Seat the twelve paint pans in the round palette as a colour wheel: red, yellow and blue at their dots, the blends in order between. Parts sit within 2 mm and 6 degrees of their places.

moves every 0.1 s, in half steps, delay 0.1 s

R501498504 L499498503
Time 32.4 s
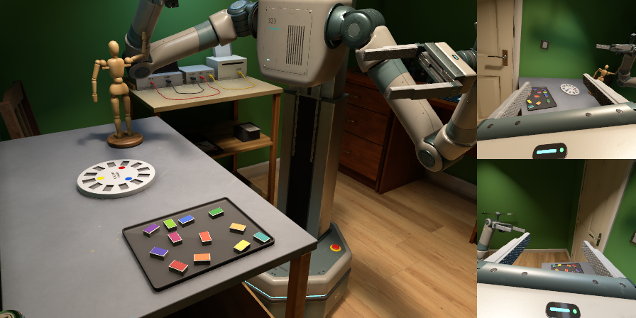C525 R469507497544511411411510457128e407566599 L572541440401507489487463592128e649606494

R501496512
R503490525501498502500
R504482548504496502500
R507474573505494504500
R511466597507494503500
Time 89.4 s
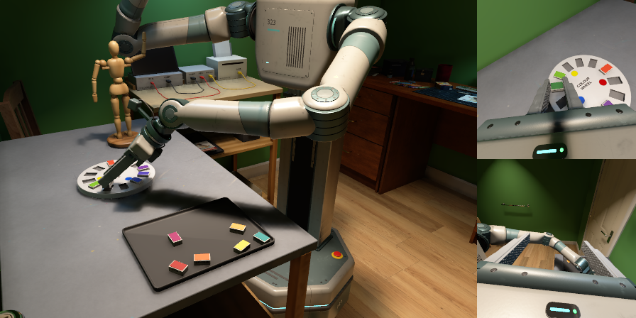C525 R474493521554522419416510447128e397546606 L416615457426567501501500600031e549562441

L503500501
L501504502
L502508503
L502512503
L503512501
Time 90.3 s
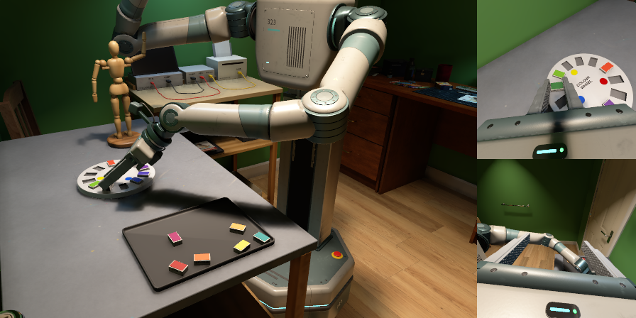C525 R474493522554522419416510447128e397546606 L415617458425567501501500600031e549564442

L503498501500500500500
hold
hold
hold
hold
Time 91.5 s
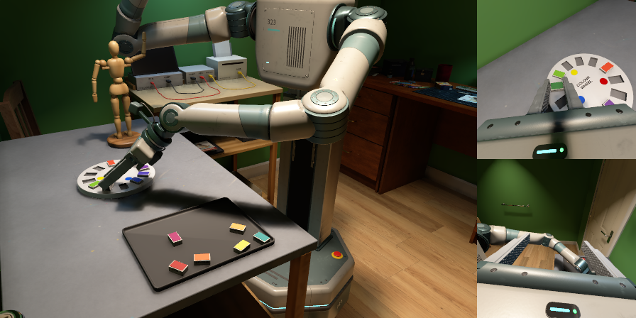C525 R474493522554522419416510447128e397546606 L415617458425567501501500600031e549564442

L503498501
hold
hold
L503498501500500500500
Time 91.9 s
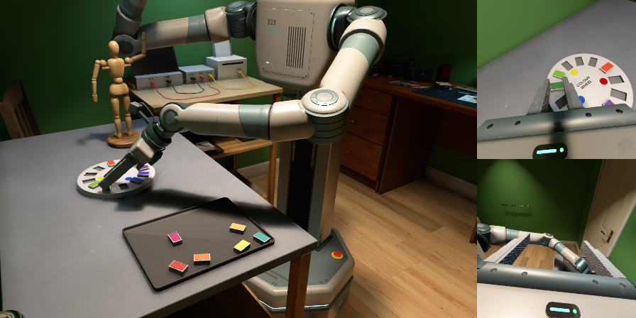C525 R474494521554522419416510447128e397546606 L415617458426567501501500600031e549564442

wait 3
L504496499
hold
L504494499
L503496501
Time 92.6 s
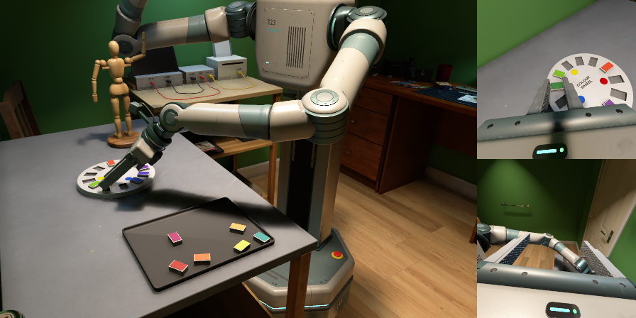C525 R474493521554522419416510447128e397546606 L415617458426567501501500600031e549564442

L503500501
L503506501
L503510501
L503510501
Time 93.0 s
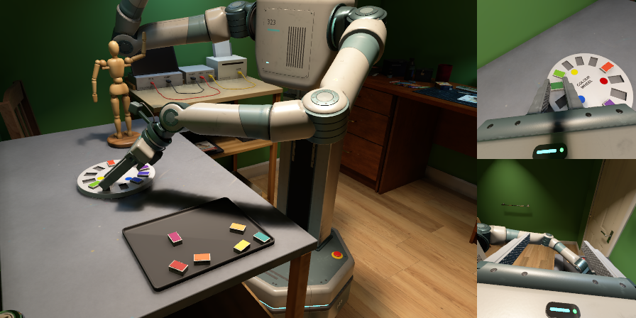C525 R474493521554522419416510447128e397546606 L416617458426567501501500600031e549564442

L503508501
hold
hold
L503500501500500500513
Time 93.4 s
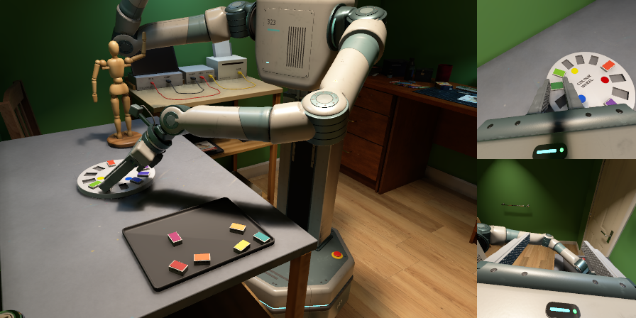C525 R474493521554522419416510447128e397546606 L415618458426567501501500600031e549565442

hold
hold
hold
L503492501
L503474501
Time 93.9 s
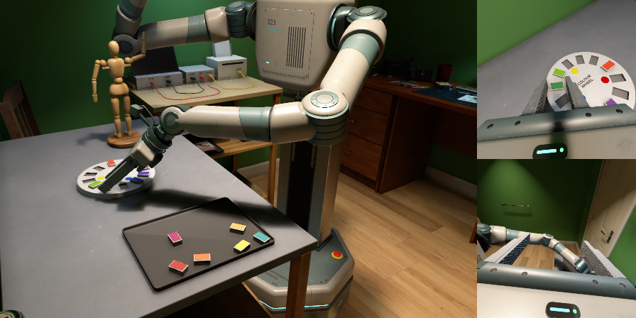C525 R474493521554522419416510447128e397546606 L415618458426567501501500600044e549565442

L508458494500498500500
L522446480500494500500
L545448459500486500500
L569456435498478501500
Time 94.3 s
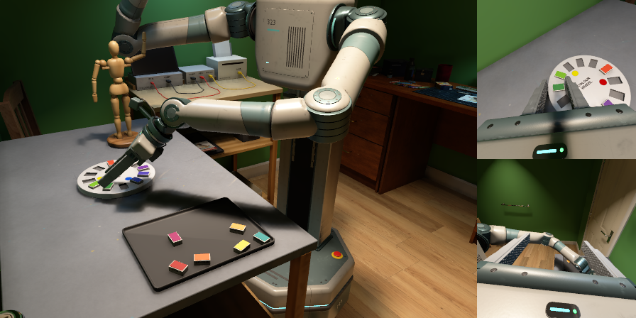C525 R474493521554522419416510447128e397546606 L417613456426567500500500600044e550563441

L590466416499472503500e583494465
L603478402499470503500e597498464
L606484397499468503497e598500469
L608490396499468503500e599506475
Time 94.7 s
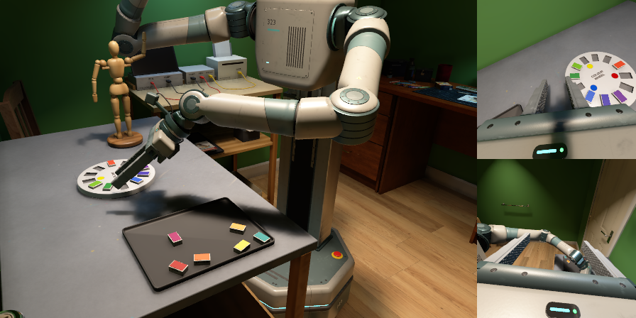C525 R474493521554522419416510447128e397546606 L430608443426566489485500599044e562562436

L608496396499466503500e597510482
L610500395499466503500e597514486
L611506396499466503500e592512489
L609510398498466504500e589514494
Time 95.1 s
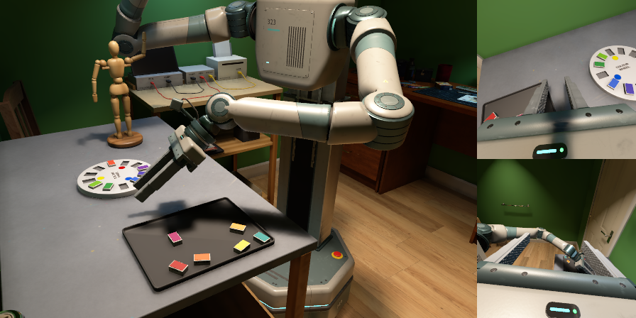C525 R474493521554522419416510447128e397546606 L447607426428565475467500595041e578563432

L603518402497468502500e581512497
L590524413498472501500
L573528433498478501500
L549528454498484501500
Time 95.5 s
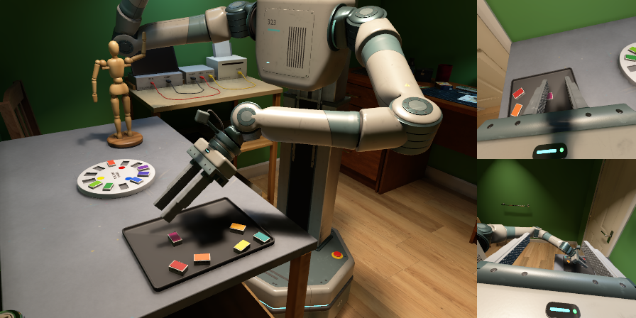C525 R474493521554522419416510447128e397546606 L463610411433564463452500588041e592565431

L529526475
hold
L508508497500498500500
L503500501
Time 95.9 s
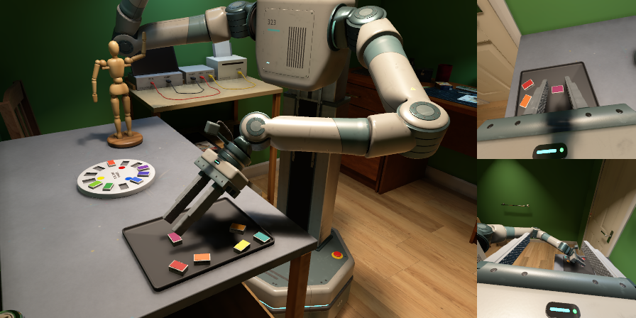C525 R474493521554522419416510447128e397546606 L467614407434563459448501585041e597567432

hold
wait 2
L500508500
L499518498
L499526498
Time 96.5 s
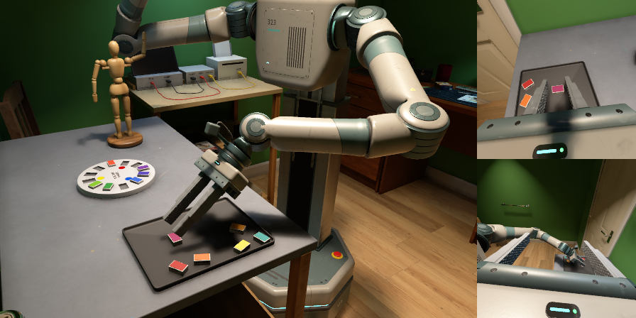C525 R474493521554522419416510447128e397546606 L467615407435563459447500585041e597567432

L500526500
L503522501
L503516501
L501510502
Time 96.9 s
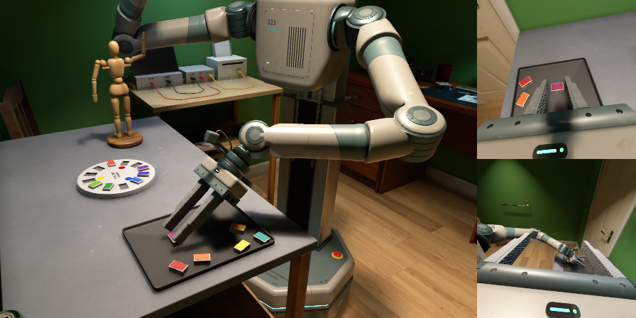C525 R474493521554522419416510447128e397546606 L467619406435564459447500585041e596570433

hold
L501500502
L503498501500500500484
hold
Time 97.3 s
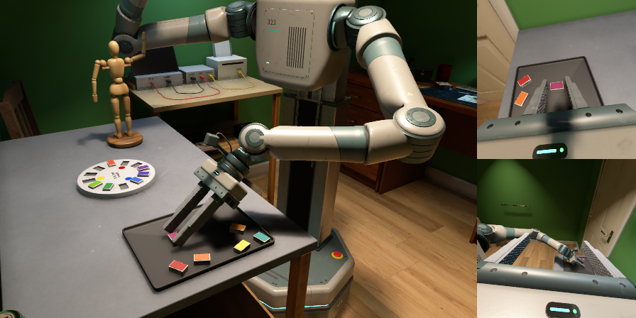C525 R474493521554522419416510447128e397546606 L467620406434563459447500585040e596571433

hold
hold
L501498502500500500493
L501498502500500500504
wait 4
L501478502
L501460504e496476491
L492444520500506500500
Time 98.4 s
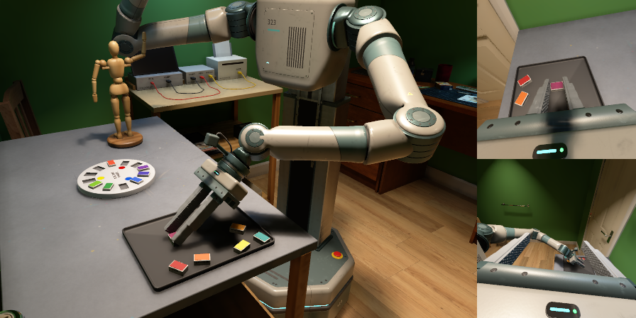C525 R474493521554522419416510447128e397546606 L467620406435564459447500585031e596571433

L479442544500516500500
L463448579500528500500
L447458610500540500500e472474491
L439468630500548500500e463476492
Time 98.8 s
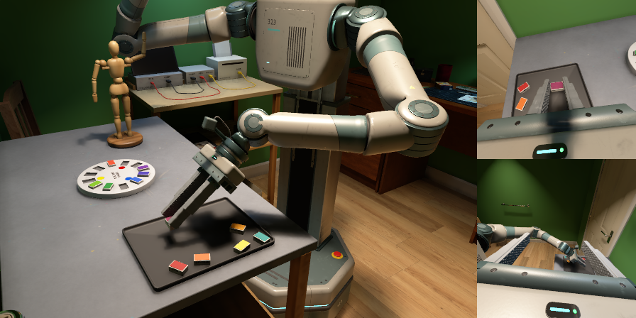C525 R474493521554522419416510447128e397546606 L464612412432564463453501588031e595566432

L436476639501550502500e452478494
L434482643501552502500e446480496
L432488644501552502500e438482499
L434492643500552500500e430478500
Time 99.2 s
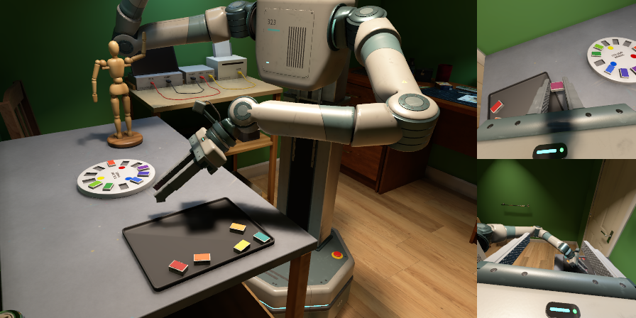C525 R474493521554522419416510447128e397546606 L454608432425563482477501597031e589562430

L434496643500552500500
L434498643500552500500
L437502644500552500500
L435504642501552502500e404476516
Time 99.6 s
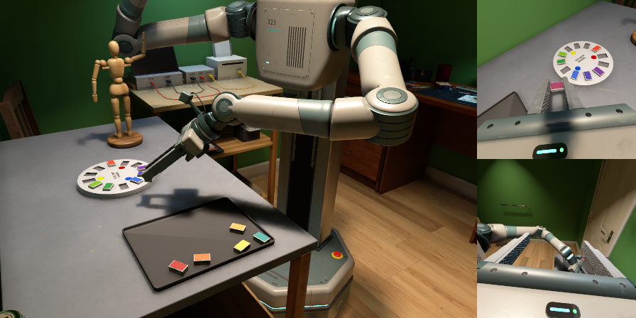C525 R474493521554522419416510447128e397546606 L443607455423564503505501600031e578560431

L435508642503552501500
L438512638501550502500
L442516630500546500500
L453524608500538500500
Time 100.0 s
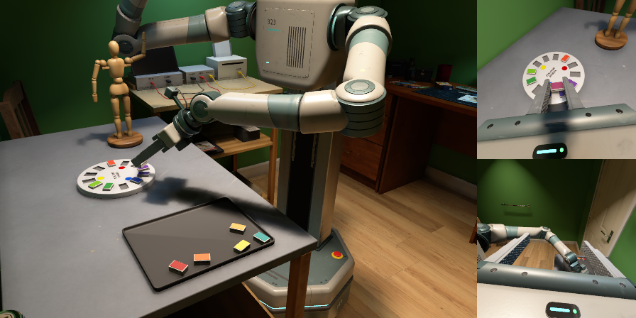C525 R474493521554522419416510447128e397546606 L433609477427563525533500594031e563556434

L465528583500530500500
L481530550
L492526527
L500516510
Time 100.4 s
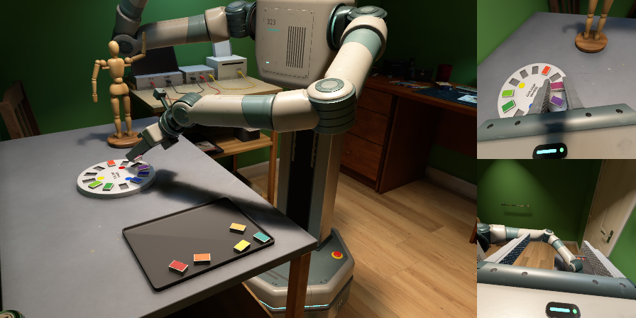C525 R474493521554522419416510447128e397546606 L426613492433564538550500587031e551558439

hold
hold
hold
hold
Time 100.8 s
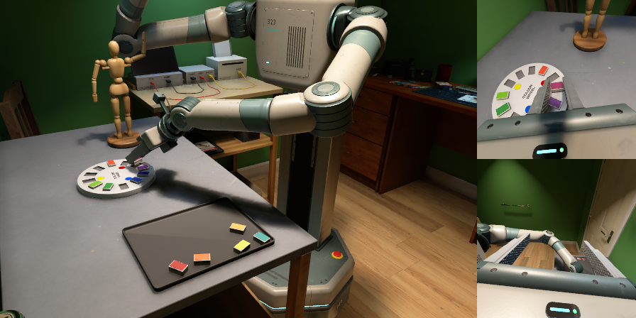C525 R474493521554522419416510447128e397546606 L425615493433563539551500586031e550559440

L503500501
L504504502
L504508502
L504512502
L503512501
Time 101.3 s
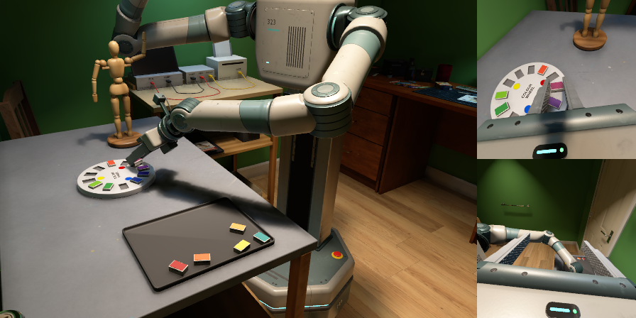C525 R474493521554522419416510447128e397546606 L425616493433564539551500586031e550560440

L503512501
L503510501
hold
hold
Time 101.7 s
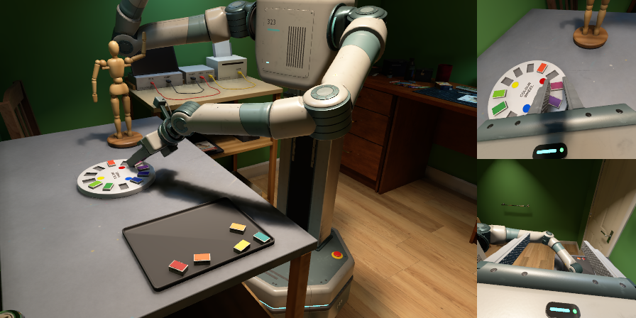C525 R474493521554522419416510447128e397546606 L425618493433563539550500586031e550561440

hold
L503498501500500500500
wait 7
L503498501500500500513
hold
hold
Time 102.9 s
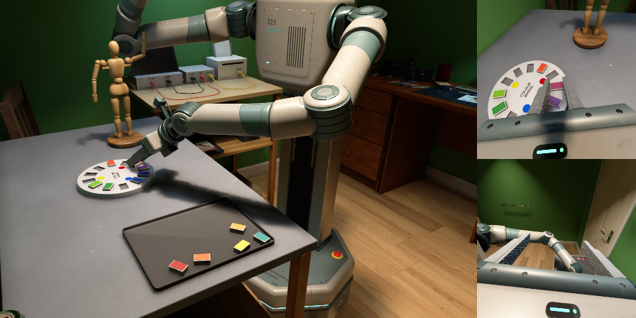C525 R474493521554522419416510447128e397546606 L425618493433563539551500586033e550561440

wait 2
L503488501
L504472502
L512456492
L527448479
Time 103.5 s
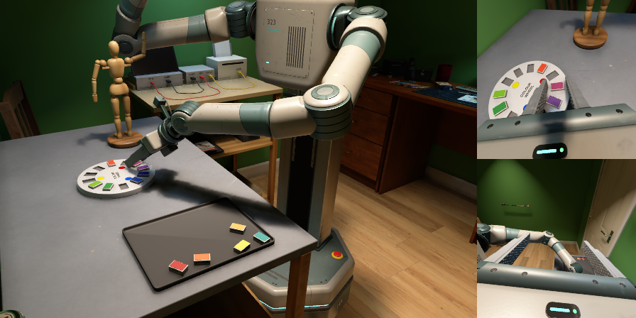C525 R474493521554522419416510447128e397546606 L425617493433563539550500586044e550561440

L550452456499498498500
L573460433499496498500
L590470413499494498500
L601478403499494498486e611480460
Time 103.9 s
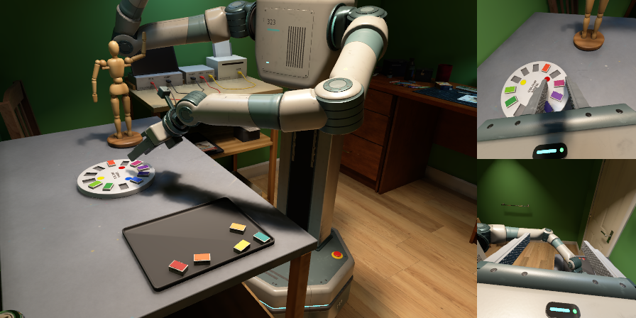C525 R474493521554522419416510447128e397546606 L431610487433564538550500587044e557556436

L604484401e614482465
L604490401500494500500e616484471
L605494398499494498500
L605496398499494498500
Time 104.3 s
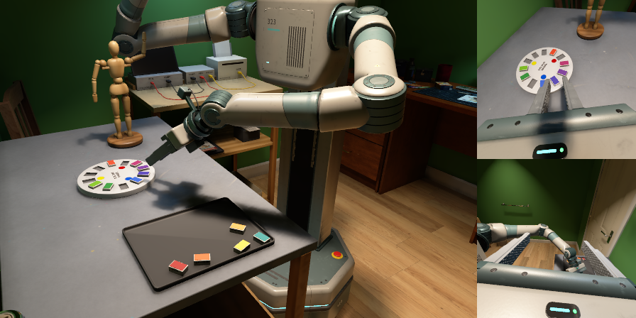C525 R474493521554522419416510447128e397546606 L447607472432564535547500588030e575553430

L605496398499494498500
L606498400501494497500
L606500400501494497500
L605500398499494498500
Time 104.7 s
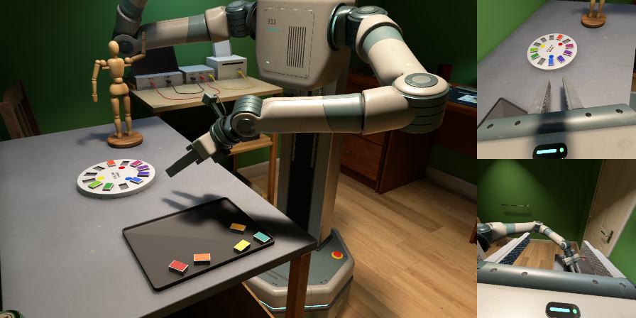C525 R474493521554522419416510447128e397546606 L463607456432565533543501590030e593552427

L605502398499494498500
L603504399499494498500e589494509
L603508399499494498500e583494511
L601514400499494498500
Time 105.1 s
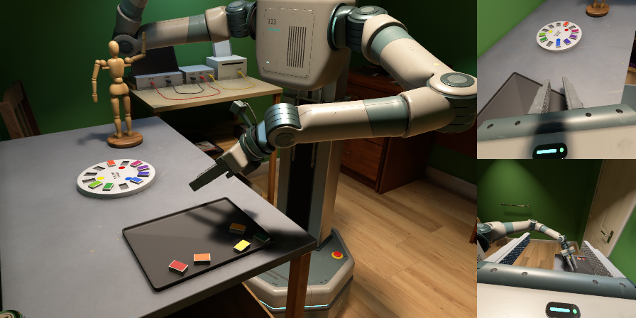C525 R474493521554522419416510447128e397546606 L479608439431566530540500591030e610551428

L595520409499494498500
L585524419
L564526438499496498500
L545528459
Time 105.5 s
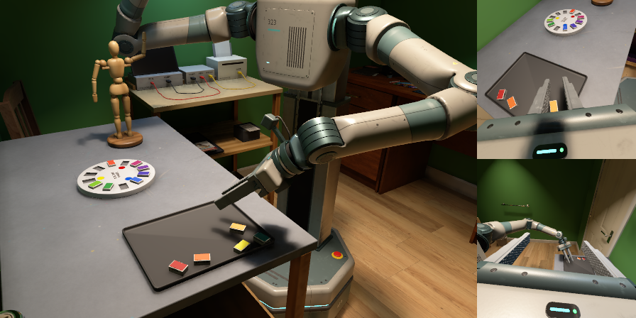C525 R474493521554522419416510447128e397546606 L494610424431567528538500593030e621551430

L524522478
hold
hold
hold
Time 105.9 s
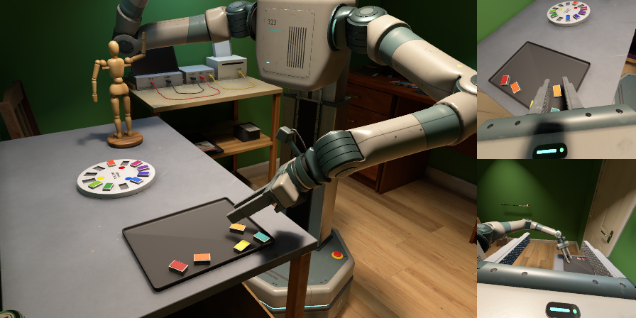C525 R474493521554522419416510447128e397546606 L500614419431567527537500593030e624553432

hold
L501498502
L501500502
L500510500500496500500
L499520498
L499526498500496500500
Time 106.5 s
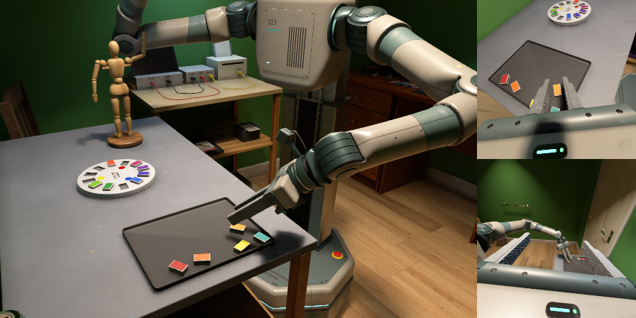C525 R474493521554522419416510447128e397546606 L500615418431567526536500593030e624553432

L500526500
L499522503500498500500
L499514503
L501508502
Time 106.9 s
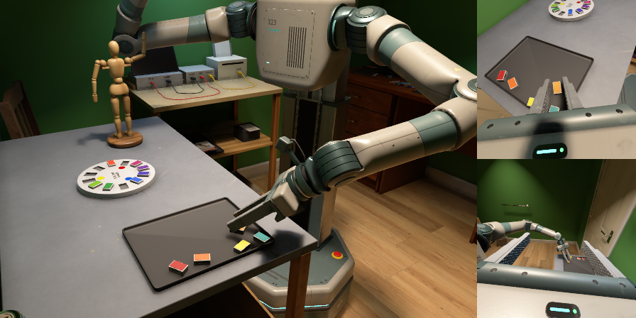C525 R474493521554522419416510447128e397546606 L500620418430567525534500594030e624555432

hold
hold
L501498502500500500483
hold
